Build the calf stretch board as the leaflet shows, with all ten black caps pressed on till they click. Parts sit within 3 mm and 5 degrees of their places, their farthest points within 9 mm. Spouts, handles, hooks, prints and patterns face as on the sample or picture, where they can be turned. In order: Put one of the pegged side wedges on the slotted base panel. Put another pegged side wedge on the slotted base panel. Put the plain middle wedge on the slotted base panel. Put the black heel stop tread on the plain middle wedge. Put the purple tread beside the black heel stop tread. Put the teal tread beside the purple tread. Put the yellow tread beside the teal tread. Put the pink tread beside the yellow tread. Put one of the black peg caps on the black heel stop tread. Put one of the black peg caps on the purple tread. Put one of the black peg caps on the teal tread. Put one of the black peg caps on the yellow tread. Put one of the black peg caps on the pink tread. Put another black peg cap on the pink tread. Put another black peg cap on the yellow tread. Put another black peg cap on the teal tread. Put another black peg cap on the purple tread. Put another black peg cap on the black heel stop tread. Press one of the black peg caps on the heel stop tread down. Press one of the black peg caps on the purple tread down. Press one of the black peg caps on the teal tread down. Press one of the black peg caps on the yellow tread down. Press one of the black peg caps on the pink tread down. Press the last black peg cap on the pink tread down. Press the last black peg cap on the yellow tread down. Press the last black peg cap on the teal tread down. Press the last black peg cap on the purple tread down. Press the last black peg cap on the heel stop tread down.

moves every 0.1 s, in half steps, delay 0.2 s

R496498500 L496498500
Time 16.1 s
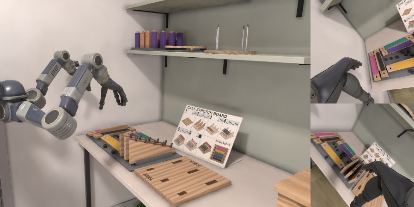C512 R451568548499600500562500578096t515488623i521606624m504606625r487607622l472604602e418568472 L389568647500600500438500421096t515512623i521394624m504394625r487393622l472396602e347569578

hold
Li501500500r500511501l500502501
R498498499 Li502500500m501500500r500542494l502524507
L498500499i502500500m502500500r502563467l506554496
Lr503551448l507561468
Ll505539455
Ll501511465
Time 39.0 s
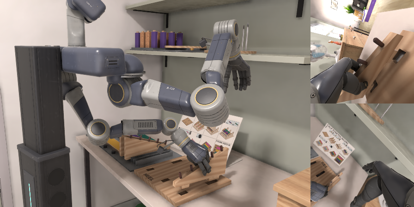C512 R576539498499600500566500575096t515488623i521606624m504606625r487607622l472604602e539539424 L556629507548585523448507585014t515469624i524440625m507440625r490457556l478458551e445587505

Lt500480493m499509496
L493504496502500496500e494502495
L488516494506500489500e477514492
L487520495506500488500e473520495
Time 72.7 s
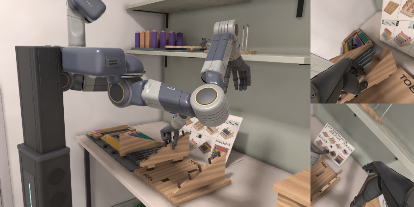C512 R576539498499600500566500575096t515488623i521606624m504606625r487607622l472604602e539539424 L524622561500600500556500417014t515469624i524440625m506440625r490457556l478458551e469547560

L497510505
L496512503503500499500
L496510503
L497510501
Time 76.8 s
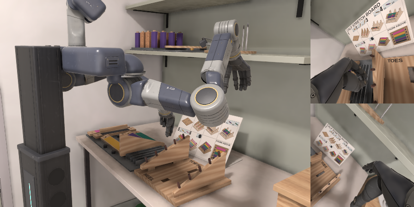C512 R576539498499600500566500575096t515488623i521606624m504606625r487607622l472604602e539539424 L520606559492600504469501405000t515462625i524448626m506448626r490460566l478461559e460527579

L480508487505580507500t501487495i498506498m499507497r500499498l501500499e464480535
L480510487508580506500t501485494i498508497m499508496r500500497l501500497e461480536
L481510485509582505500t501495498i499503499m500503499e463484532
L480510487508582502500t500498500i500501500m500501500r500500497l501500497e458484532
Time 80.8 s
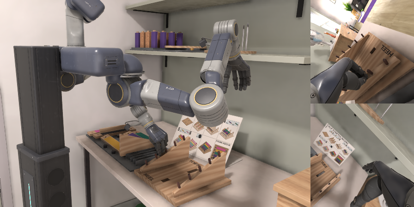C512 R576539498499600500566500575096t515488623i521606624m504606625r487607622l472604602e539539424 L510628552529594518444501583000t516455623i524450626m505456623r490458558l478460553e442520595

Lt500493497r500500501
Lt500492497i498506498
Lt500491496i498507497m500501499e493516510
Lt500494498i498505498m501500500r500499498l500500498
Lt499501500i499502499m500496502r500499497
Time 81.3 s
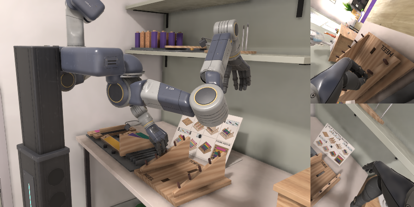C512 R576539498499600500566500575096t515488623i521606624m504606625r487607622l472604602e539539424 L510628553529594518444501583000t516455623i524449626m505455623r490459561l479460555e442520595

Lr500500498
R499500502 Li500501499r500501500l501500500
Lr500501501l500500501e496518507
Lt499501500i500501500m500496502r500500501
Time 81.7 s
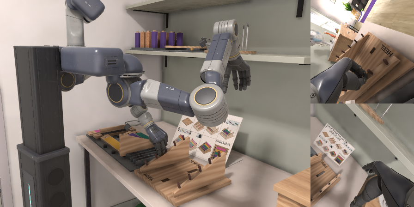C512 R576539498499600500566500575096t515488623i521606624m504606625r487607622l472604602e539539424 L510628553528594518444501583000t516456623i524449625m505454623r490458558l478460553e441521596

Lr500500501l500500501
Lt500501499
Le497516505
Lm499496502
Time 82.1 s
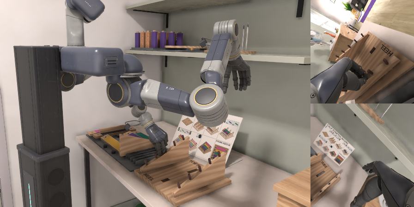C512 R576539498499600500566500575096t515488623i521606624m504606625r487607622l472604602e539539424 L510628553528594519444500583000t516456623i524450625m505454623r490459560l478460554e440522597

Li500499500
Le497514505
hold
Le494522508
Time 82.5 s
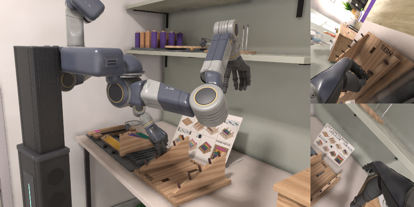C512 R576539498499600500566500575096t515488623i521606624m504606625r487607622l472604602e539539424 L510628553528594519444500583000t515458622i524451625m504451625r490459560l478460555e440523598

Lm501500500
Le486530513
Le483538516
Le474546520
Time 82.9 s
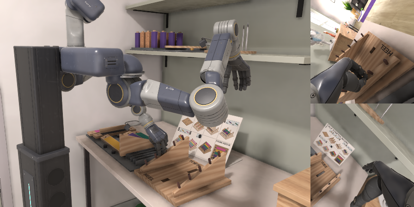C512 R576539498499600500566500575096t515488623i521606624m504606625r487607622l472604602e539539424 L510628553528594519444500583000t515458622i524450625m505450625r490459560l478460555e438526599

Le466562523
Re500504500 L501506507t500501500i501497501m500499500r500500501e468556517
L498498499499500497500t500508501i501491502m500492501r500500502l500500502e482528509
L497490492t500516502i501483502m500485502r500501505l501501504e496500503
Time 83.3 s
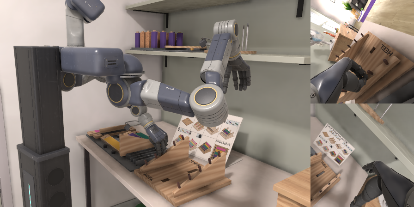C512 R576539498499600500566500575096t515488623i521606624m504606625r487607622l472604602e539539424 L510628553528594519444500583000t515458622i524451625m505450625r490459560l478460555e432535604

L494482490t500517501i501483501m500484500r500501505e500484500
L489472490i500485500m501488500r500501503l501501503e497478501
L486460488500500500500t500505500i499494499r500500502e492472503
L497450496l500500501e496468500
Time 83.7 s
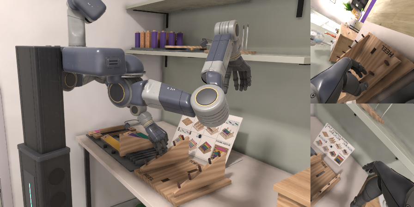C512 R576539498499600500566501575096t515488623i521606624m504606625r487607622l472604602e539539424 L510626552529594519444501583024t515474624i525434626m505435626r490460565l479461558e430536605

L525438513504500502500e502472496
L557446530507498504500e515494492
L579474544508498506500t500499501i499501500
L581508547508498506500
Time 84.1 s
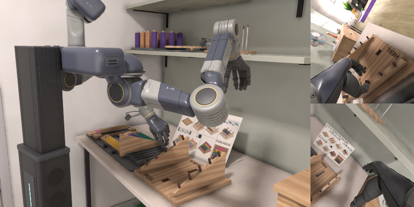C512 R576539498499600500566500575096t515488623i521606624m504606625r487607622l472604602e539539424 L513614554528594521444499583031t515477624i524430626m506431626r490460566l479461560e429529605

L564546538
L541562526t500499500
L520554517
L507534508
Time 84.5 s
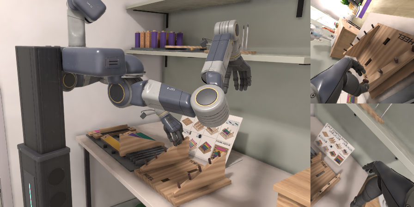C512 R576539498499600500566501575096t515488623i521606624m504606625r487607622l472604602e539539424 L529619562524594525443493582030t515476625i523431626m506431626r490460566l479461560e437538601

L502516501
L498504499
hold
hold
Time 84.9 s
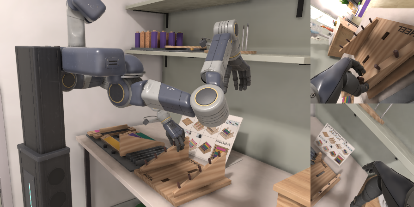C512 R576539498499600500566500575096t515488623i521606624m504606625r487607622l472604602e539539424 L531625564524594525443493582030t515476625i523431626m506431626r490460566l479461560e439545599

Lt500499500i500509500m500508500
Lt500496499i500503499m500502499
L498500499t501486497i500506498m500505498r500500498l500500498
L497500501t502476493i499507497m500507496r500500497l500500497
L495502502496500498500t503471489i498511496m499511495l501500497
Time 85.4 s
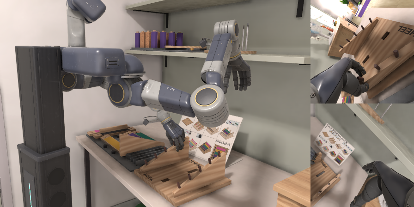C512 R576539498499600500566501575096t515488623i521606624m504606625r487607622l472604602e539539424 L531626564525594525443493582024t515475625i523436626m506436626r490460566l479461560e439545599

L492502507492500494500i498511496r500500497l501499497
L489502508490500493500t503476490i498514495m499512495r500500497
L490504511492500494500t503478491m500513495l500500498
L492504507496500495500r500500497l500500498
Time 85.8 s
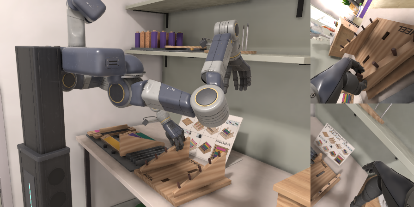C512 R576539498499600500566500575096t515488623i521606624m504606625r487607622l472604602e539539424 L531626565526594522443497582014t515465622i523437624m506436624r490460563l479461556e436547600

L493504505498500499500l500500498
hold
Lr499499497l500499498
hold
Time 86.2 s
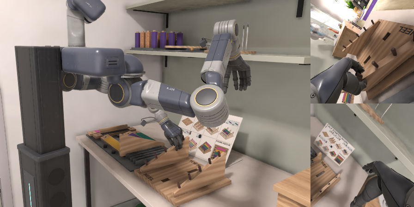C512 R576539498499600500566500575096t515488623i521606624m504606625r487607622l472604602e539539424 L530626566530594518443502582014t515465622i523437624m506436624r491460560l479460554e433551602

hold
L495502502
Lr500499499l500499499
hold
hold
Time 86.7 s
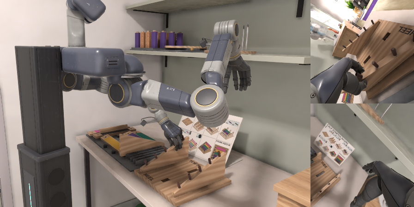C512 R576539498499600500566500575096t515488623i521606624m504606625r487607622l472604602e539539424 L530626566530594518443502582014t515465623i523437624m506437624r490459557l478459551e433551602

L497502501t502488496i499507498m500507497
L498502499501500498500t500501500i500501500m500501500r500501500l500501501
Lt500501500i500498500m500499500
L497502501500500500500t500502500i500497500m500497500
L497500501t500502500i500497500m500496500
L496496498i500498500
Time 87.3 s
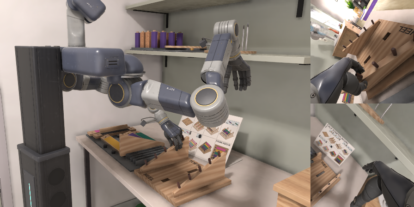C512 R576539498499600500566500575096t515488623i521606624m504606625r487607622l472604602e539539424 L530626566530594518443503582017t515468623i523436625m506436624r490459556l478459551e432551602

L495494497t500504500m500499500r500500502l501500501
L495490497t500505501r500499504l501501504
L490480497497500496500i501499501m500499501r500501505l501501503
L486472497494500495500t500503501r500501503l501502503
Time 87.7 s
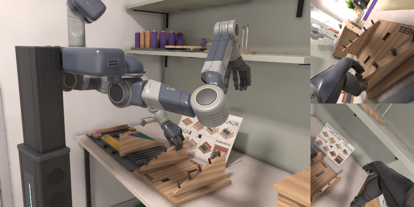C512 R576539498499600500566501575096t515488623i521606624m504606625r487607622l472604602e539539424 L530626566530594518443502582022t515470623i523433625m506432624r490459557l478459552e432551602

L482466500489496490500t500502501i501499501r500500502l501502503
L478462500486492484500i500499500r500500502
L472462501478480477500r500500502l500500502
L468464506465466473500r500500502
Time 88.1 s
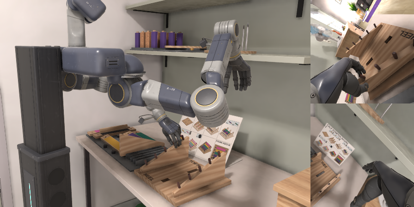C512 R576539498499600500566501575096t515488623i521606624m504606625r487607622l472604602e539539424 L528621565534593514442508581028t515475624i524432626m506431625r490460562l479461556e428550604

L463466510453452469500r500500502l500500501
L460466515442444468500r500500502l500500501
L457468518434440470500r500500502
L453472521428438474500l500499501
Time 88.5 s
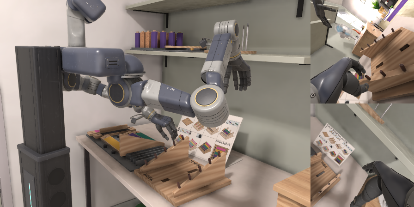C512 R576539498499600500566501575096t515488623i521606624m504606625r487607622l472604602e539539424 L522613566550587502429539559029t515475625i524431625m506431625r490460564l479462558e410554608

L450474526428438483500e418552475
L448478529428442492500e436526480
L448484534429448501500e447502488
L447488536431456507500e454484496
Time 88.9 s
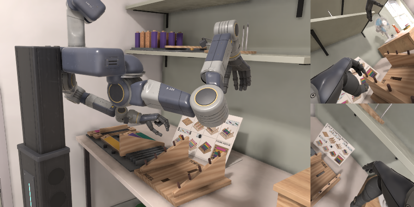C512 R576539498499600500566500575096t515488623i521606624m504606625r487607622l472604602e539539424 L513606570568573488427568495029t515475625i524431625m506431625r490460566l479461559e389567605

L448492538433460512500e461468505
L448496538434460515500e467458507
L448500538439458518500e477450510
L449504537444454520500e493444514
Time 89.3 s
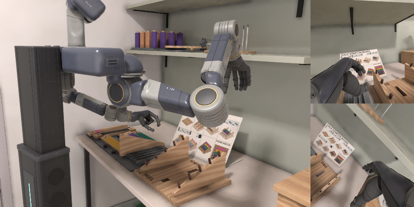C512 R576539498499600500566501575096t515488623i521606624m504606625r487607622l472604602e539540424 L502603578571566476437547438029t515475625i524431625m506431625r490460566l479461559e378565603

L456506533452450527500
L459510531461450536500
L466514527472454544500
L471516525480458551500e581426527
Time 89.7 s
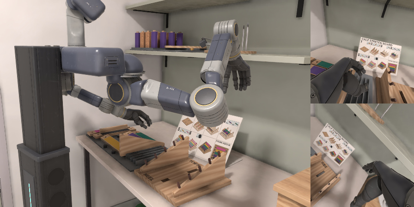C512 R576539498499600500566500575096t515488623i521606624m504606625r487607622l472604602e539539424 L491603586571565473461505408029t515475625i524431625m506431625r490460566l479461560e376553606

L477516522486460556500e605432519
L484518517491460561500
L489520512493458564500
L494520508498458564500
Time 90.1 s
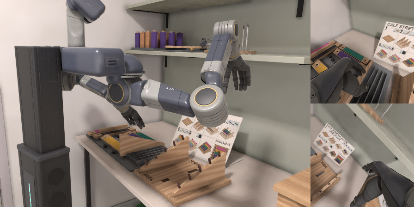C512 R576539498499600500566500575096t515488623i521606624m504606625r487607622l472604602e539539424 L484607592555581481492482402029t515475625i524431625m506431625r490460566l479461560e391539611

L498520504506456557500e633498475
L502522501511456549500
L502524501509464539500
L500522500504474527500
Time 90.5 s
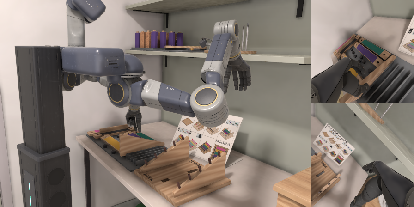C512 R576539498499600500566501575096t515488623i521606624m504606625r487607622l472604602e539539424 L480613595513599491536487408029t515475625i524431625m506431625r490460566l479461560e418536609

L499512502502486514500
hold
hold
hold
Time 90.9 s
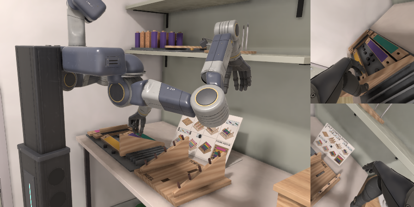C512 R576539498499600500566501575096t515488623i521606624m504606625r487607622l472604602e539539424 L480617595493600496556500417029t515475625i524431625m506431625r490460566l479461560e432541603

L498520499
L500542500500500500500
L499546502e514522491
L497538501
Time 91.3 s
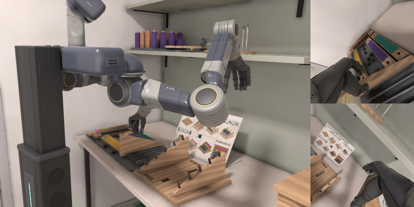C512 R576539498499600500566500575096t515488623i521606624m504606625r487607622l472604602e539539424 L480619595493600496556500417029t515475625i524431625m506431625r490460566l479461560e433542603

L496524498
L496516498
hold
hold
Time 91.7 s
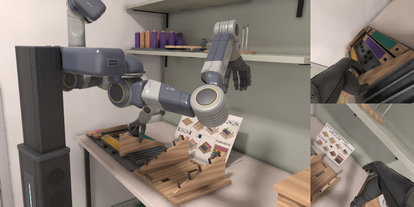C512 R576539498499600500566501575096t515488623i521606624m504606625r487607622l472604602e539539424 L480627595492600496556501417029t515475625i524431625m506431625r490460566l479461560e434546602

hold
Lt500491500i500508500m500508500
Lt501496500i500502500m500502500
Lt501486497i499506499m500506498r500500498l500500498
Lt500495500i500506500m500505500r499500500l501500500
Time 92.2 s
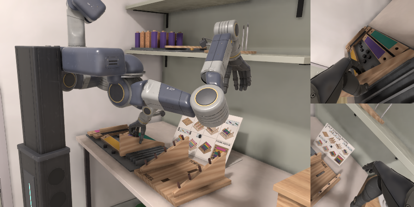C512 R576539498499600500566500575096t515488623i521606624m504606625r487607622l472604602e539539424 L480628595493600496556501417026t515474625i524432626m506433625r490460566l479461560e434546602

Lt500502500i500504500m500504500
Lt501494498i500503499m500503499r500499500
Lt502480492i499506497m499506496r500500497l500500498
Lt503470487i498510495m499510494
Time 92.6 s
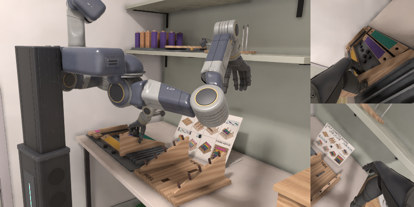C512 R576539498499600500566500575096t515488623i521606624m504606625r487607622l472604602e539539424 L480628595493600496556501417017t515469625i524438626m506437626r490460566l479461559e434546602

L497486501i498512495m499512494r500500497l501500497
L497460501t503473489i498514495m500513494r500500497l501499497
L498424499m500514494e491458509
Re503500504 L499392497r500500497l500500498e498416504
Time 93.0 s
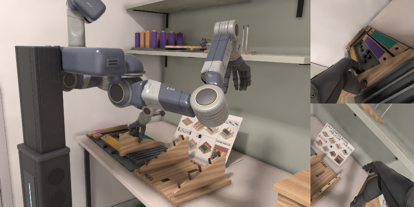C512 R576539498499600500566501575096t515488623i521606624m504606625r487607622l472604602e539539424 L480628595492600496556501417014t515466623i523437625m506437625r490460563l479461557e434546602

L505376491500512500500r500499497l500500498e504378493
L515370481500530500500e508364477
L531382467500548500500r500499497l500499498e507386470
L543408452500566500500e505426473
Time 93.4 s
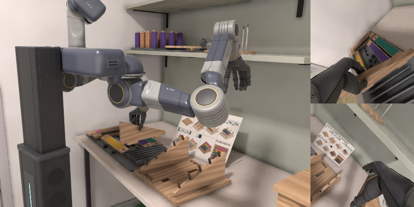C512 R576539498499600500566501575096t515488623i521606624m504606625r487607622l472604602e539539424 L481607595493600496553501415014t516465623i524437625m507437625r490460560l479460554e433529602

L550434447500578500500e501462485
L553454446500580500500r500499499l500499499
L552472448500580500500
L550482447500582500500
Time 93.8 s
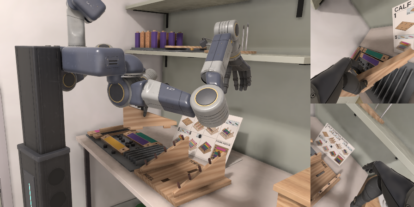C512 R576539498499600500566500575096t515488623i521606624m504606625r487607622l472604602e539539424 L490587586492600500510501400014t516465623i524437625m507437625r490459557l478459552e434511597

L551488445498582499500r499499499e496522512
L551490445499580497500e495526513
L550494447501580498500e494518511
L550492447500580500500e496514507
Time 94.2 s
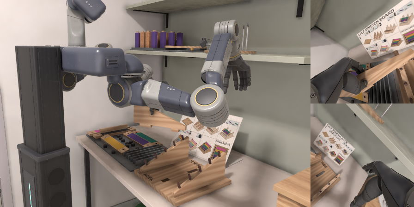C512 R576539498499600500566501575096t515488623i521606624m504606625r487607622l472604602e539539424 L502582574492600505450500413014t516465623i524437625m507437625r490458556l478458551e434512597

L551492445498580499500e498518508
L553494446498582499500e501522507
L552498448498582499500e505532507
L550502447498580499500e517542502
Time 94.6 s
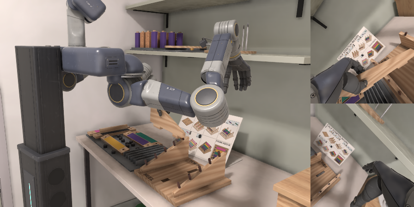C512 R576539498499600500566500575096t515488623i521606624m504606625r487607622l472604602e539539424 L514581562496600508410500457014t516465623i524437625m507437625r489457556l478458551e434515599

L553506446498580499500e526552498
L553512446498582499500e538558488
L552526448498582499500
L552542448499580497500
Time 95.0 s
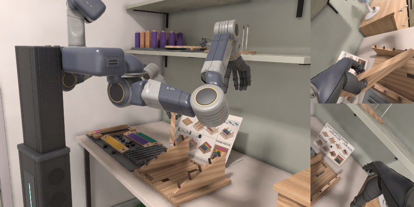C512 R576539498499600500566500575096t515488623i521606624m504606625r487607622l472604602e539539424 L526582551501600509401499517014t516465623i524437625m507437625r489457556l478458551e437523599

L547568453499574497500
L539596460501564498500e555588443
L524614472501544498500e541578447
L509618487501522498500e518572462
